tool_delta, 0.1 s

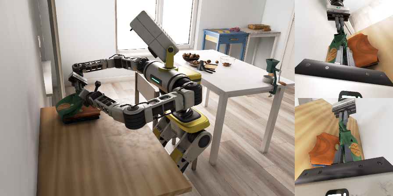R -394 579 1384, 23 35 -91, -66 -62 -42, 8. L -332 577 1268, -50 36 79, 72 68 14, 8. Base. Camera 710, 1 41 91, 100 -3 0

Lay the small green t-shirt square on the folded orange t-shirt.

R500486500500500493499 L501515502499501511499 B500500500
